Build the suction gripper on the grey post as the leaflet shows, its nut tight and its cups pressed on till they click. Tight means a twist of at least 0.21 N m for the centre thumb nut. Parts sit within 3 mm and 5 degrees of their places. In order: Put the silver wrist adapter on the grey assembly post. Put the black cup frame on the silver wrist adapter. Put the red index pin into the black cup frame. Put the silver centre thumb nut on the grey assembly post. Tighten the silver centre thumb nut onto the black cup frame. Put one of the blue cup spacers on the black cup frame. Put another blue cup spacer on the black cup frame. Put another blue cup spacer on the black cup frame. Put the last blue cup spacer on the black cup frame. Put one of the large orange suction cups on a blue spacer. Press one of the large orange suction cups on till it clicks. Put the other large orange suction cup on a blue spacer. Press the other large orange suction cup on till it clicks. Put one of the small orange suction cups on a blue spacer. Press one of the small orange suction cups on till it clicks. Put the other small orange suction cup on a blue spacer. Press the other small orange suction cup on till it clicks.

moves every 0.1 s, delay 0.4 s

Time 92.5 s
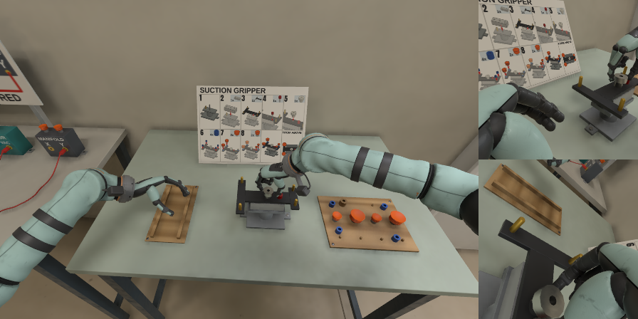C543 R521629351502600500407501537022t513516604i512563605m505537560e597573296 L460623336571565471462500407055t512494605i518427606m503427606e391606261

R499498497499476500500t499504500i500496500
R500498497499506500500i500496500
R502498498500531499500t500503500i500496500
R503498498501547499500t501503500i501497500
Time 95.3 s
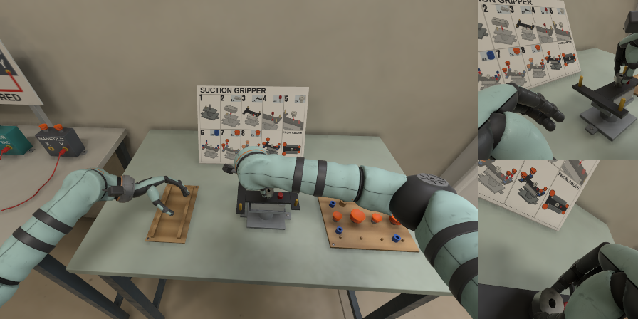C543 R521628351500600500561500580014t514521604i513558605m506537554e576577303 L460623336571565471462500407055t512494605i518427606m503427606e391606261

R501499499499445501500m500500503
R501498499500446501500t500499500i500502500m500500505
R501498499500446501500m500500505
R501498500499447501500m500500505
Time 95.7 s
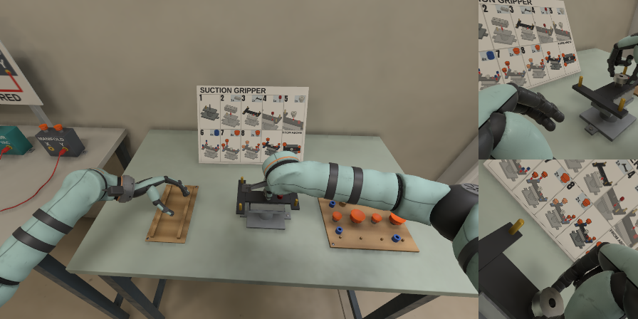C543 R521629351501600500482500598019t513517604i512561605m506537555e595576297 L460623336571565471462500407055t512494605i518427606m503427606e391606261

R501498501499447501500
R500497500499445502500
R499497499499445502500
R498498498499445501500
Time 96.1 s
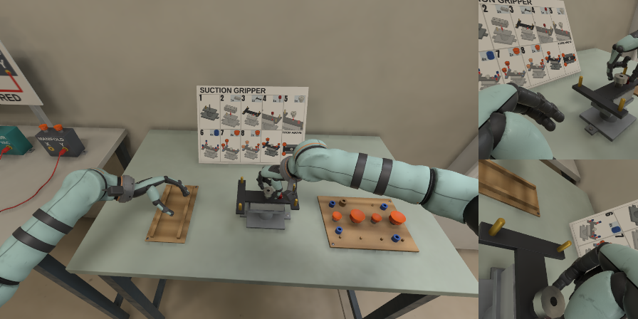C543 R521629351502600500416502554022t513515604i512563605m506537560e598573296 L460623336571565471462500407055t512494605i518427606m503427606e391606261

R499498498499445500500
R499498498500461500500t499505500i500496500
R499497498500491500500
R501498498500520499500t500505500i500496500
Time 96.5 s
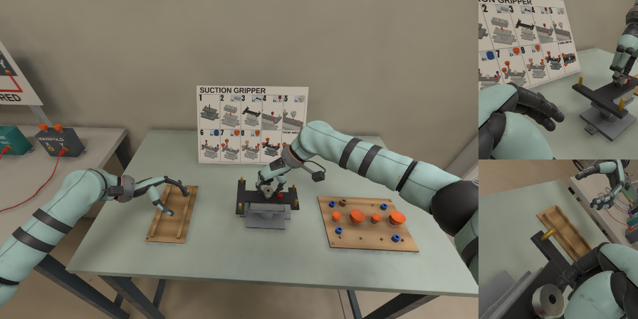C543 R521629351500600500401500486022t513515604i512563605m506537562e588576300 L460623336571565471462500407055t512494605i518427606m503427606e391606261

R503499498500541499500t501504500i501497500
R503499498500551500500t502516496i502485496m500500499e551501484
R502498498500555501500t503529489i504473489m500500497
R501499498500555501500t504532485i505468485
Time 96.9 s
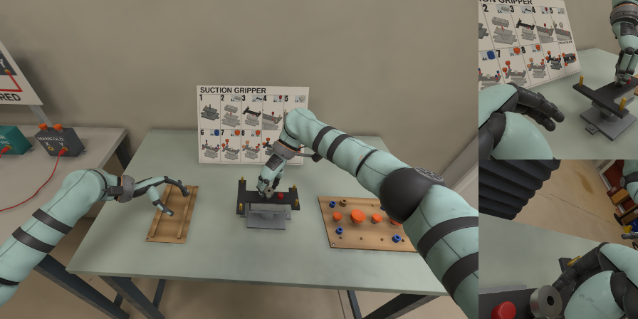C543 R521629351499600500421499439018t512518605i512561605m506537562e572575304 L460623336571564471462500407055t512494605i518427606m503427606e392606260

R500498498501552501500t504526489i503472488m500500497
R499498497501550501500t507526489i499472487m500500497e513487496
R499498498500549501500t507524491i501475490e504505496
R500498499500550501500t506519494i503481494m500500497
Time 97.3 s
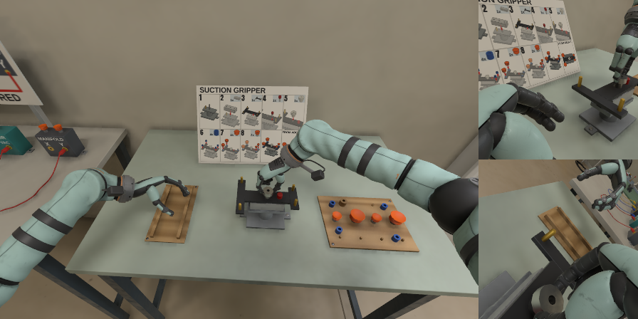C543 R521629351501600500401501515010t511524604i517558605m506537560e595573297 L460622336571565471462500407055t512494605i518427606m503427606e390606261

R499498499501553501500t506513496i500487496
R498498498502554500500t508510498i495489497m500500497
R499498499501555500500t507509498i498491498
R499498500501555500500t504507499i499493499
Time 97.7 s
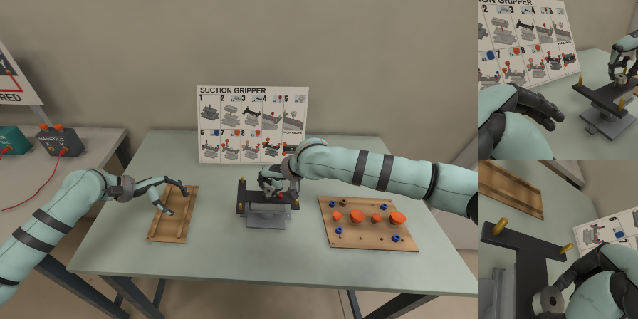C543 R522629351501600499432501573011t510523604i515557605m506537557e599571296 L460623336571565471462500407055t512494605i518427606m503427606e391606261

R499498500501555499500t503506499i500496499m500501499
R499498499500550498500t502504499i500498499m500501500e455498513
R499498499500529498500t501504499i500500499m500500501
Rt501502499m500500503
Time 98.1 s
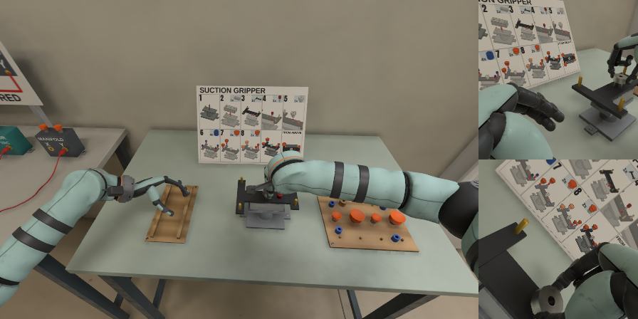C543 R521629351499600499506501600013t513522604i514557605m506537554e590576299 L460623336571565471462500407055t512494605i518427606m503427606e391606261

Rt501507499i500496500
Rt502513497i502489498
Rt502524492i503479493
R501498499t503528489i504474490m500500499
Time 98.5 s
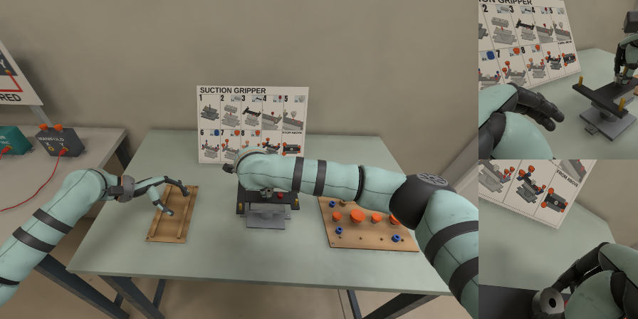C543 R521629351500600501567500574015t513520604i513558605m506537554e574577303 L460623336571565471462500407055t512494605i518427606m503427606e391606261

R501498499500501500500t502522493i503480493m500500498
R502498499t502519495i502483495
Rt501515496i500487496m500500498
Rt501511497i500491498m500501498
